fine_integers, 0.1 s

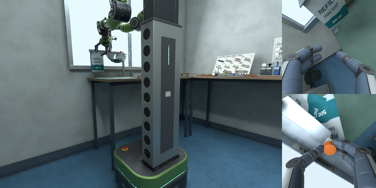R 660 -5 1107, 0 1 -100, -72 70 1, 17, tips 0 -17 144, 12 17 146, -12 17 146. L 464 183 1046, 73 15 -66, -39 -70 -59, 32, tips 0 25 146, 12 -24 147, -12 -24 147. Base. Camera -779 665 864, 79 -59 -15, -60 -80 -1
65987,-466,110739,-12214,28934,152,1728,0,-1742,14378,1152,1671,14559,-1151,1721,14583,46449,18273,104640,-23660,8839,-9617,3160,0,2514,14570,1152,-2354,14677,-1151,-2358,14679,0,0,0

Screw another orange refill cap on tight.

66037,-434,110849,-4592,31112,-4,254,0,-540,13979,1151,594,14242,-1152,533,14179,46466,18265,104633,-23663,8844,-9612,3127,0,2515,14575,1151,-2306,14602,-1151,-2408,14705,-9,9,3
